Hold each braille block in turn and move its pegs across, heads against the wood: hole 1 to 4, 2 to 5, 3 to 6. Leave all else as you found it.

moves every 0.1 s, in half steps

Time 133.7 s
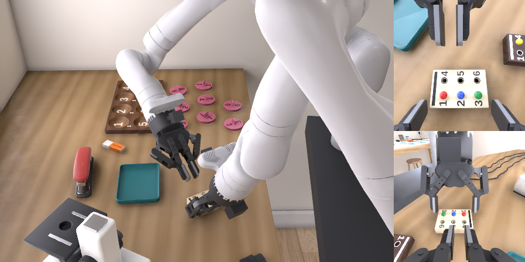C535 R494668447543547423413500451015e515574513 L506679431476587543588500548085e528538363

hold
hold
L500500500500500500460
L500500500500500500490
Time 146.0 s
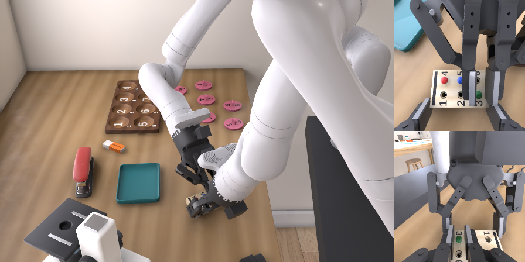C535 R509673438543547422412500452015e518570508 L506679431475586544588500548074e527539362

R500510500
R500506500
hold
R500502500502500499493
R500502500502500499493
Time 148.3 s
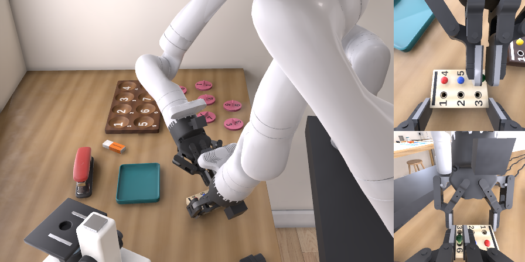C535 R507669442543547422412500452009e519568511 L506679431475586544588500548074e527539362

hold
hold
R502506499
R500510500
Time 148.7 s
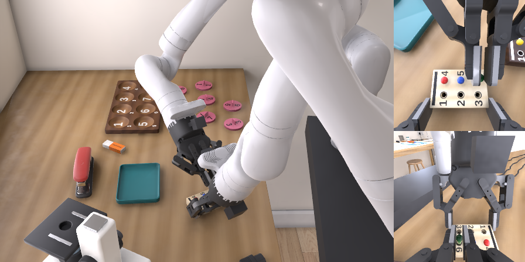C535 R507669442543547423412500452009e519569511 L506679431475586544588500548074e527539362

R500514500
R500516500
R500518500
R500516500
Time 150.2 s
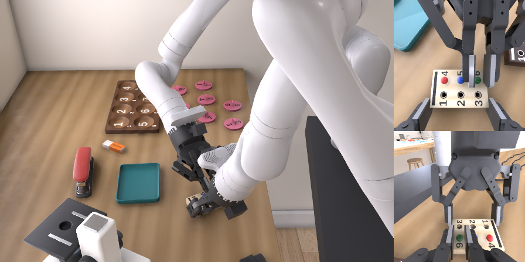C535 R507674442543547423413500451015e517572511 L506679431475586544588500548074e527539362

L502500499499500498511
hold
hold
hold
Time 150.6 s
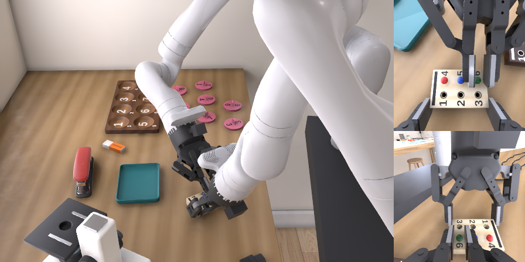C535 R507674442543547423413500451015e517572511 L506679431475587544587500548074e528539362

hold
L500498500
R500500500 L498496501
R498484501503502503500 L502484495
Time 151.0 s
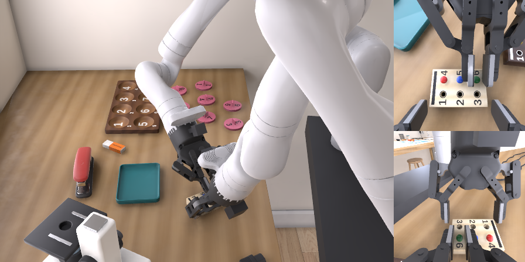C535 R507673442543547423413500451015e517571511 L506679431476587543588500548085e528538362

R497464503508500506540e531454485 L507468489
R492442513519500510540e552426473 L512448479
R486438526528500513540 L513436472
R481434535532500518540 L518428468500500500500
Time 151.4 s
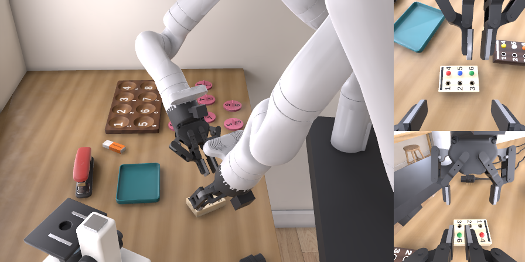C535 R505661446538562431412500452015e527557507 L509666426476587544588500548085e542530357

R479440537532500518540 L518430468
R479444535529498517540 L516440473
R482456532524498513540 L512454479
R492474518515500507540 L506474487
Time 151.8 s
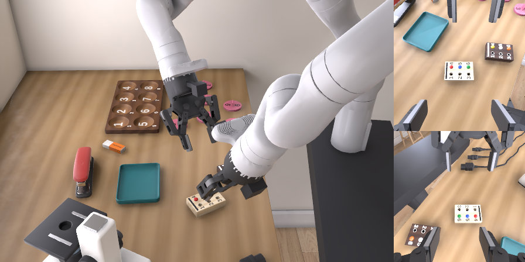C535 R501650454530578445412500452063e541544503 L512654420475587544587500549085e563523350

R496492506505500502528
hold
hold
hold
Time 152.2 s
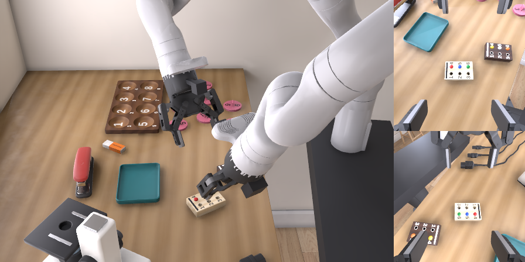C535 R500650454530579446412500452085e542544502 L512654420476587543587500548085e564523349

hold
hold
hold
hold
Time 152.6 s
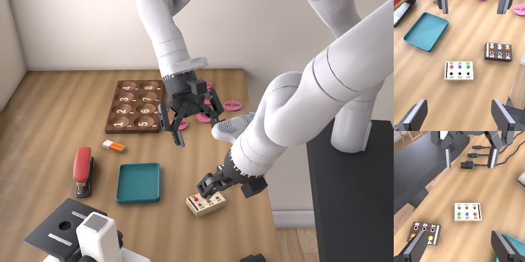C535 R500650454530579446412500452085e542544502 L512654420476587543587500548085e564523349

hold
hold
hold
hold
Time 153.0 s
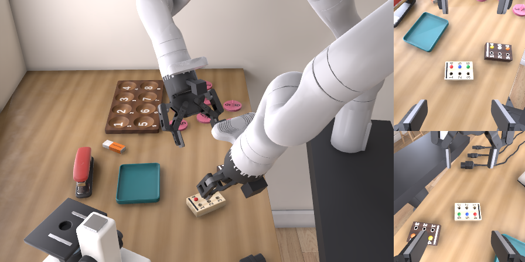C535 R500650454530579446412500452085e542544502 L512654420476587543587500548085e564523349

done
